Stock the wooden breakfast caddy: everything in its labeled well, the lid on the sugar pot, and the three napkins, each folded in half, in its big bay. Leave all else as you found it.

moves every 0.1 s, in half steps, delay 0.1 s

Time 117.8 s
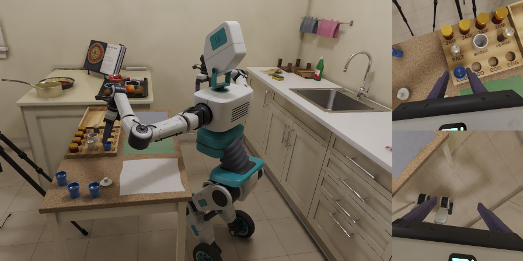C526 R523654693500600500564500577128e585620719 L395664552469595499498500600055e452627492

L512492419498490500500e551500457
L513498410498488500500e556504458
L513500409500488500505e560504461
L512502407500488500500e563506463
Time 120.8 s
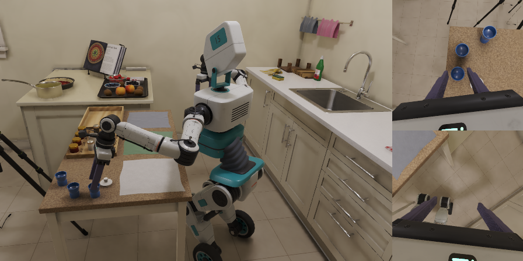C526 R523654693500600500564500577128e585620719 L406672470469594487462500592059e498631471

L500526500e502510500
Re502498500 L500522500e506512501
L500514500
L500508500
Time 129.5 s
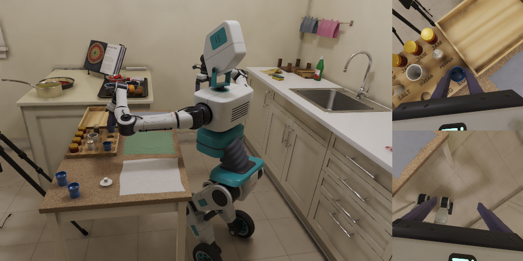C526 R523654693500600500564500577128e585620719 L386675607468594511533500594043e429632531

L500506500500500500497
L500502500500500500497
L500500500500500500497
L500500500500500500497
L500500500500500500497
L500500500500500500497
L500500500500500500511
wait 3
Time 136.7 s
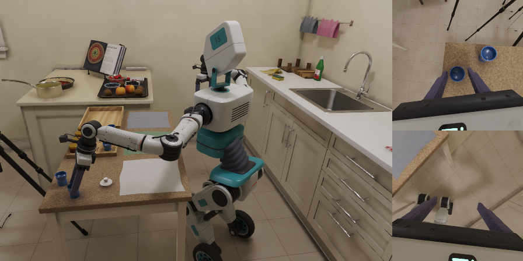C526 R523654693500600500564500577128e585620719 L386677469466593485461500592063e483628474

hold
L500502500500500500497
L500500500500500500497
hold
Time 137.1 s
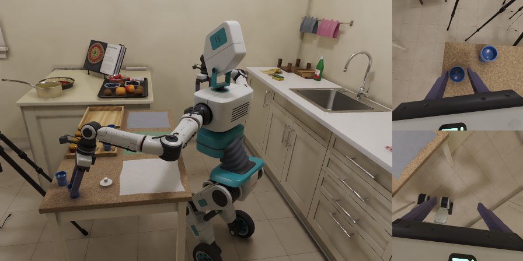C526 R523654693500600500564500577128e585620719 L386678469466593485461500592060e483628474

hold
hold
L500500500500500500497
hold
L500500500500500500497
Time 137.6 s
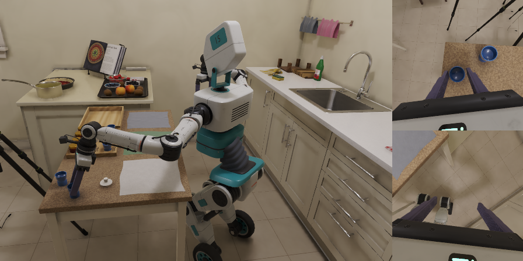C526 R523654693500600500564500577128e585620719 L386678469466593485461500592057e483628474

hold
L500500500500500500497
hold
L500500500500500500497
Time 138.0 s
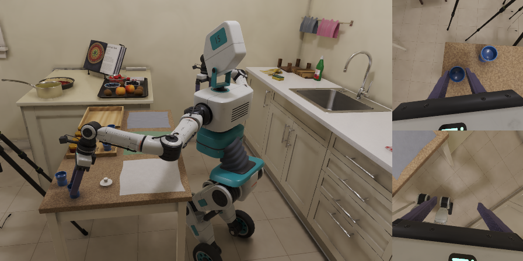C526 R523654693500600500564500577128e585620719 L386678469466593485461500592051e483628474

hold
L500500500500500500497
hold
L500502500500500500497
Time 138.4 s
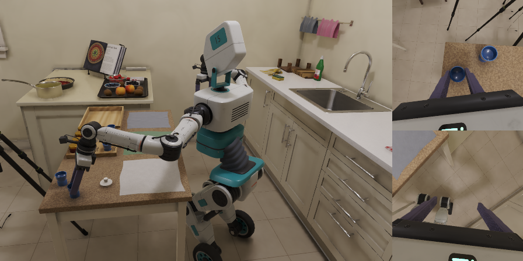C526 R523654693500600500564500577128e585620719 L386678469466593485461500592046e483628474

hold
L500500500500500500497
L500500500500500500497
L500500500500500500497
L500500500500500500497
L500500500500500500497
L500498500500500500497
L500494500500500500497
L500486500500500500497
L500476502500500500497
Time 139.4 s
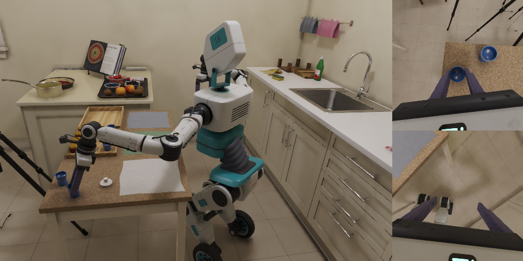C526 R523654693500600500564500577128e585620719 L386677469466593485461500592045e483628474

L500466502500500500497
L500454500500500500497
L500444500500502500497
L499440504500502500497
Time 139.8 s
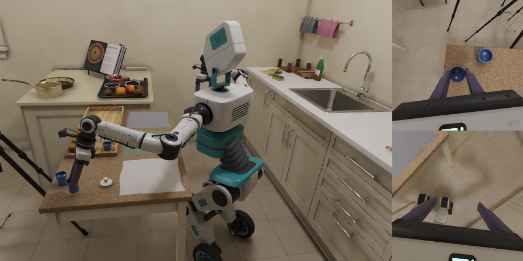C526 R523654693500600500564500577128e585620719 L386670469466593485461500592045e481627475

L499446518500502500500
L500458535500504498500e481502507
L501472555500508498497e479504508
L501486575500512500497
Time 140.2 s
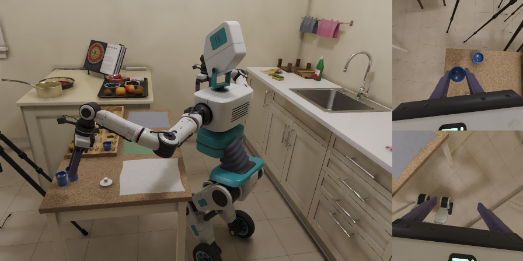C526 R523654693500600500564500577128e585620719 L386658473466593486463500593045e477626476

L501496589500514500497
L502498595502514498500
L502500595502514498497
L500502595502514498497
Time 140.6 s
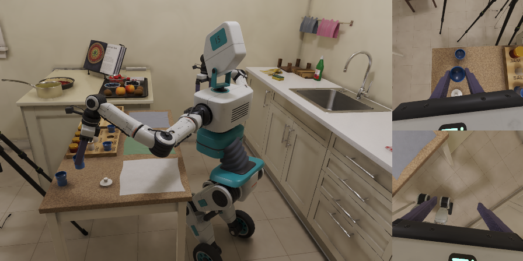C526 R523654693500600500564500577128e585620719 L386656492465593490473500596045e474626477

L502502595502514498497
L503500597500514500497
L502498595500516500497
L500500595502516500497
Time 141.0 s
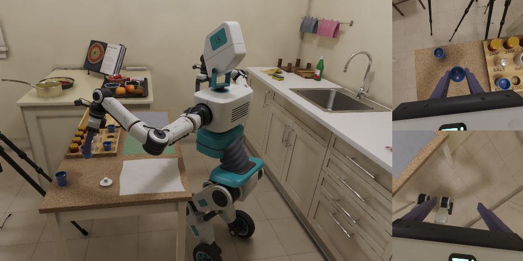C526 R523654693500600500564500577128e585620719 L387657513465593493483501599045e468625480

L500500595502514500500
L503500597500514500500
L503500597500514500500
L502500595502514500500
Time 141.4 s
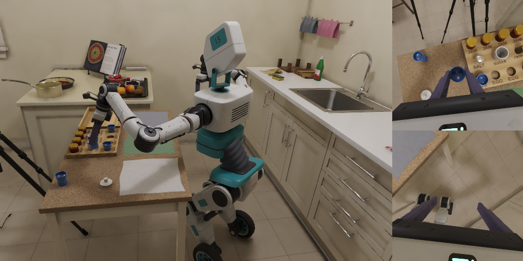C526 R523654693500600500564500577128e585620719 L387657534464593497494501600045e458626487

L500500595502514500500
L500500595500516500500e454500549
L502500595500516502500e456496550
Re504498499 L502500595502514502500e458498552
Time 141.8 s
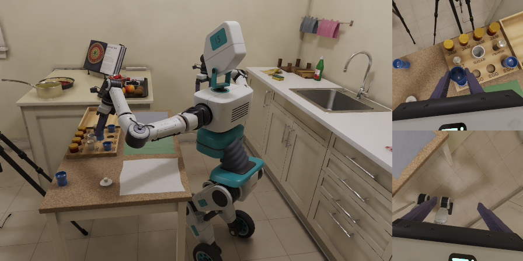C526 R523654693500600500564500577128e585620719 L387657556465594502505500600045e446627497

L502500595502514502500e459500558
L500498595500514502500
L503504587500514502500
L502512573500512502500
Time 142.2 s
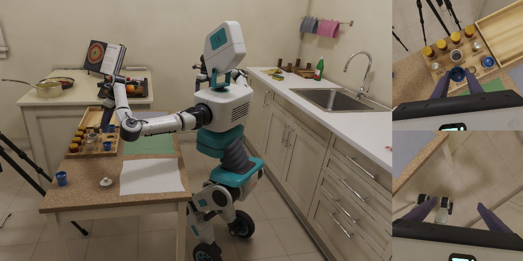C526 R523654693500600500564500577128e585620719 L388657577464593506516500599045e437627510

L501524553502508502500
L499536531502504500500
L500542514500502500500
L501542506
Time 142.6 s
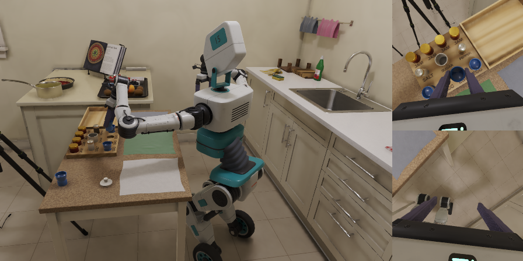C526 R523654693500600500564500577128e585620719 L388662589464593508522500597045e433629517

L500532502
L500522498
L500512498
hold
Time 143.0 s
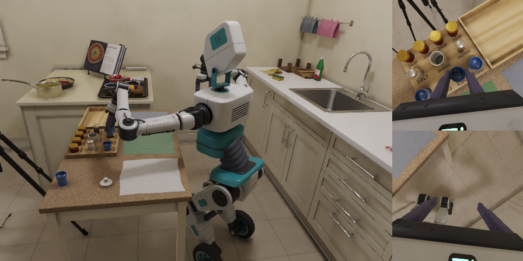C526 R523654693500600500564500577128e585620719 L388669590464593508523500597045e434631516

hold
hold
L500502500
hold
L502506500
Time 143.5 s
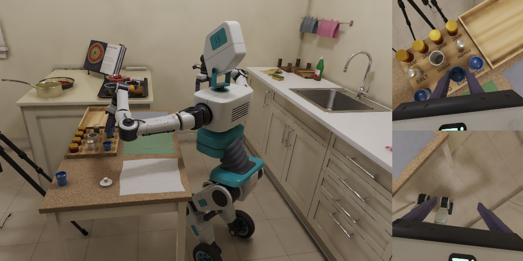C526 R523654693500600500564500577128e585620719 L388670590464593508523500597045e434631516

L502508500
L502512500
L502514500
L500514500
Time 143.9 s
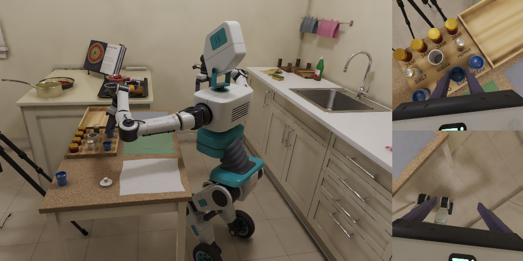C526 R523654693500600500564500577128e585620719 L389672590464593508523500597045e434632516

L500514500
L500514500
L500510500
L500506500
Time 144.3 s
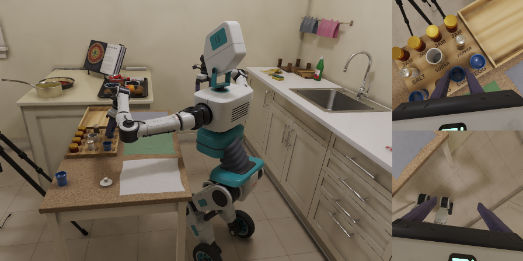C526 R523654693500600500564500577128e585620719 L389675590464593508523500597045e435632515

L500504500
hold
hold
L500502500500500500515
L500502500500500500509
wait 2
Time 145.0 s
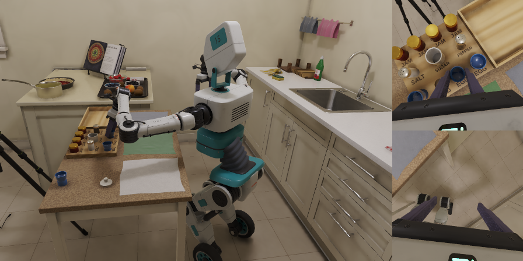C526 R523654693500600500564500577128e585620719 L389676590464593508523500597045e435633515

hold
hold
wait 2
L500494500
L500488500
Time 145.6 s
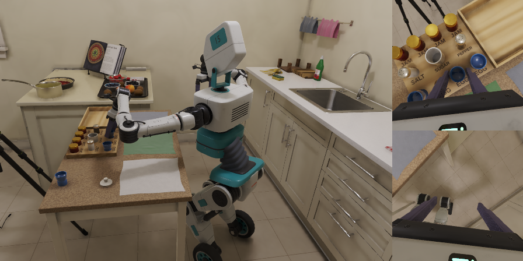C526 R523654693500600500564500577128e585620719 L389676589464593508523500597054e435633515

L500478500
L500470500
L500458500
L500452498
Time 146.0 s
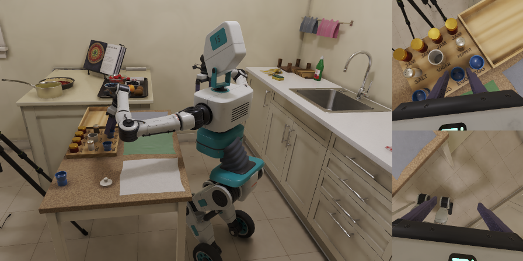C526 R523654693500600500564500577128e585620719 L389671590464593508523500597054e434632515

L498452486
L493460473500496500500
L487472451500492500500
L484484434500490498500
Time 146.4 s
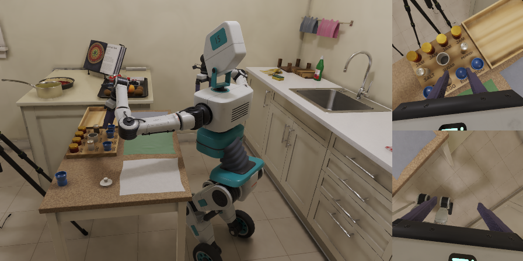C526 R523654693500600500564500577128e585620719 L388661585464593508521500598054e434629516

L482492420500490498500
L481498414500488500500
L481500412500488500500
L478500410500488500505
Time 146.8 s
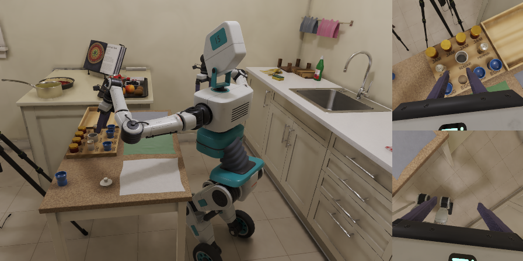C526 R523654693500600500564500577128e585620719 L383659567464593505512500599054e440628506

L478500410500488500500
L478500410498488500500
L480500410498486500500
L480500410500486500500
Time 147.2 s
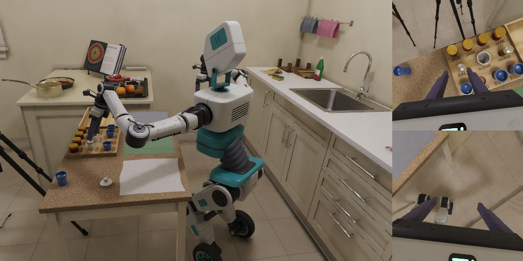C526 R523654693500600500564500577128e585620719 L379659547464593501503500600059e448628496

L478500410500488500500
L479500412500488500500
L481500412498488500500
L480500410498488500503
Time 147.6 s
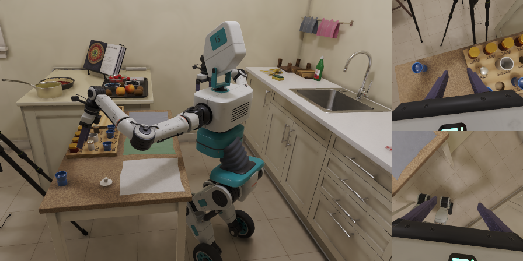C526 R523654693500600500564500577128e585620719 L374659528464593498494499600059e454626490

L478500410498486500500
L478500410500486502500
L478500410500488502500e510502490
L481500412498488502497e503504495
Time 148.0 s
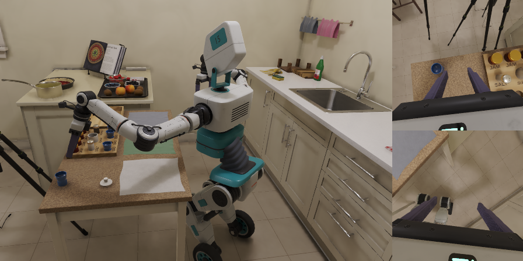C526 R523654693500600500564500577128e585620719 L369659507464593495484499599062e458626487

L482504422498488502500e501504496
L484510432498490500500
L487516449498494500507
L492522467498496500500
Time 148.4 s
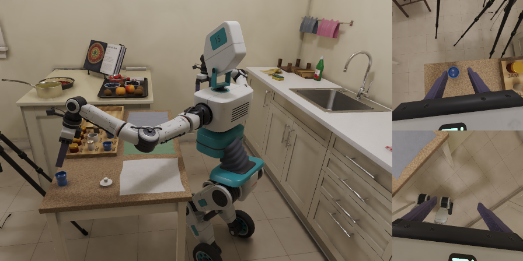C526 R523654693500600500564500577128e585619719 L366661491464593492476500597059e458626486

L497520484
L499514496500498502500
hold
hold
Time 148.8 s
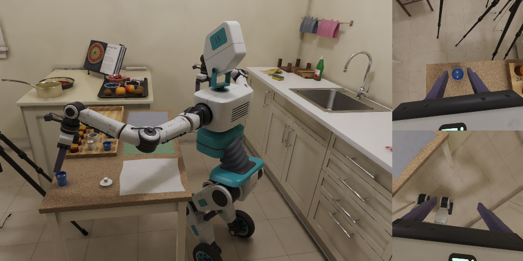C526 R523654693500600500564500577128e585619719 L365665488464593491474500597059e460626485

L500500500
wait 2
L500504500
L500508500
L500514500
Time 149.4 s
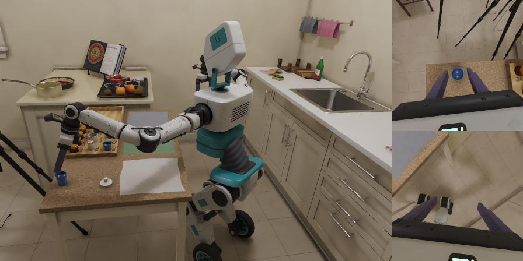C526 R523654693500600500564500577128e585619719 L365665488464593491474500597059e460626485

L502522500
L502528500
L500528500
L500528500
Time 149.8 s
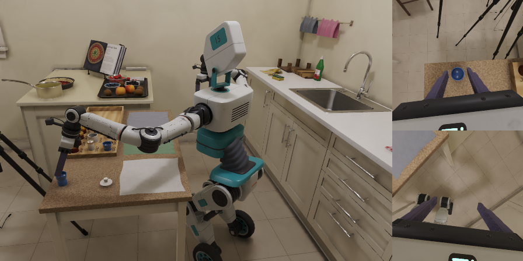C526 R523654693500600500564500577128e585619719 L365670488464593490474500597059e462626484

L500528500
L500526500
L500520500
L500514498
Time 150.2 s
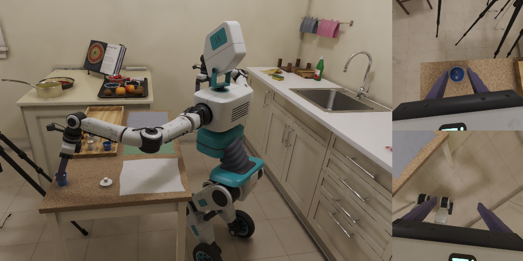C526 R523654693500600500564500577128e585619719 L365676488464593491474500597059e463626483

L500510500
hold
hold
hold
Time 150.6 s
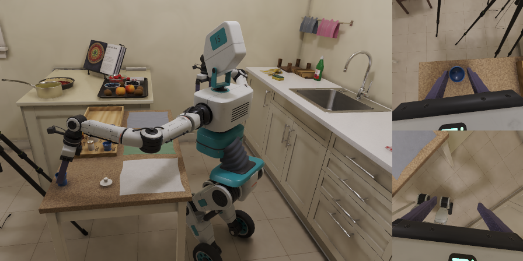C526 R523654693500600500564500577128e585619719 L365678488464593491474500597059e463626483

L500500500500500500497
L500500500500500500497
hold
L500500500500500500497
hold
L500500500500500500497
hold
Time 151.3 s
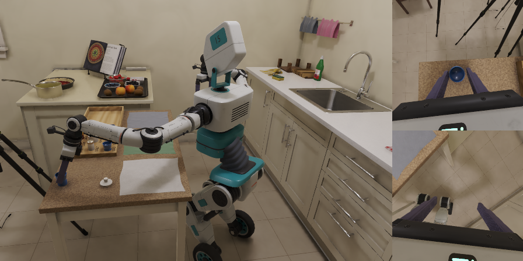C526 R523654693500600500564500577128e585619719 L365678488464593491474500597053e463626483

L500500500500500500497
hold
L500500500500500500497
hold
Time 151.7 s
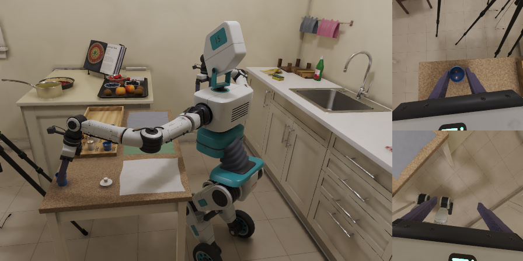C526 R523654693500600500564500577128e585619719 L365678488464593491474500597047e463626483

L500500500500500500497
hold
L498500500500500500497
hold
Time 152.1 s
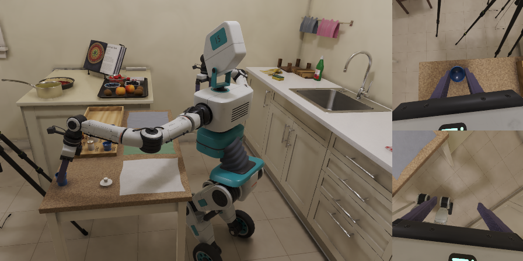C526 R523654693500600500564500577128e585619719 L365678488464593491474500597044e463626483

L500500500500500500497
hold
L500500500500500500497
L500500500500500500497
L500500500500500500497
L500500500500500500497
L500498500500500500497
L500494500500500500497
L500486500500500500497
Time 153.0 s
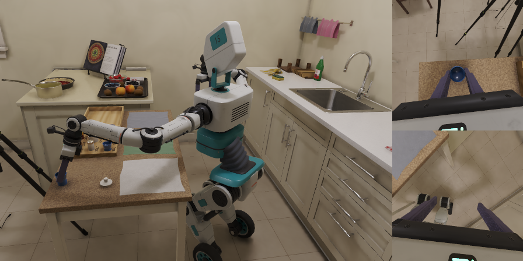C526 R523654693500600500564500577128e585619719 L365678488464593490474500597043e463626483

L500478500500500500497
L500468500500500500497
L500456500500500500497
L500448500500500500497
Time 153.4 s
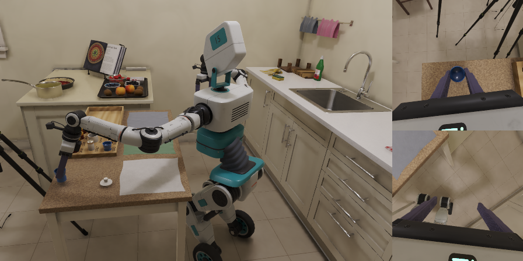C526 R523654693500600500564500577128e585619719 L365672488464593491474500597043e462626484

L500444502500500500497
L504446510500502500497
L508452521500504500497
L511466541498506498497
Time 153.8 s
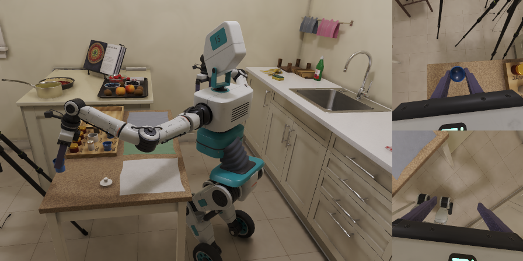C526 R523654693500600500564500577128e585619719 L366660489464593491476499597043e459626486

L516480558498510498497
L523492573500512500497
L526498581502514500500
L527500585502514498497
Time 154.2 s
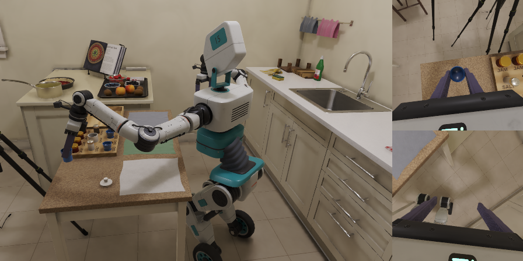C526 R523654693500600500564500577128e585619719 L370656503463593493483501599043e459626486

L525500587502514498497
L527500587502514498497
L527500587500514498497
L527500587500516500497
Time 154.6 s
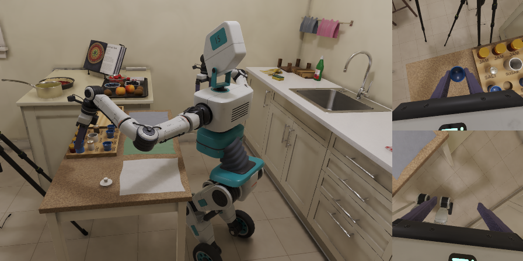C526 R523654693500600500564500577128e585619719 L376656522464593497494501600043e458626487

L525500587502516500497
L525500587502514500500
L527502587502514500500
L527500585500516500497
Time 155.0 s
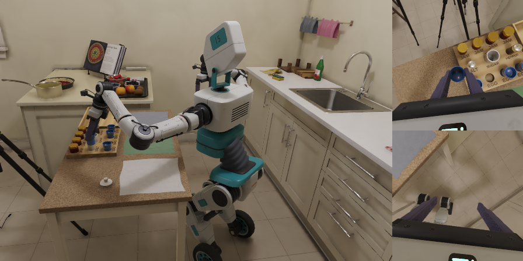C526 R523654693500600500564500577128e585619719 L382656542463593502505500600043e453626490

L527500585500516500497
L525500587502514500500
Re502500500 L527502583500514500497e470498536
L523506573500512500497
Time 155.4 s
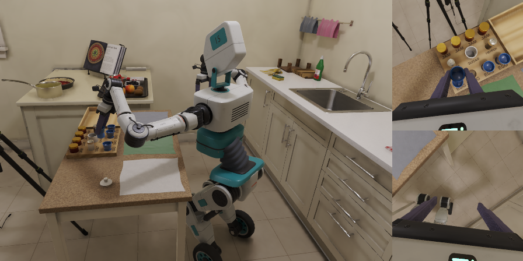C526 R523654693500600500564500577128e585619719 L388656560463593506516500599043e446628497

L518514560502510500497
L513530538502508500497
L505538519
L501542508
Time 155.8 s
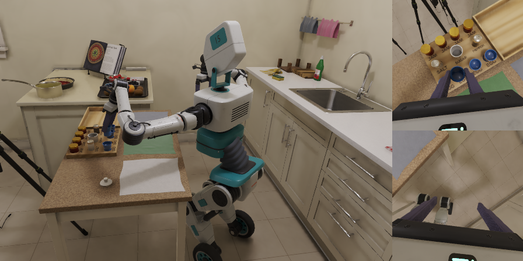C526 R523654693500600500564500577128e585619719 L391661572464593509523500597043e442628502

L501540504
L500532500
L500520500
L500510500
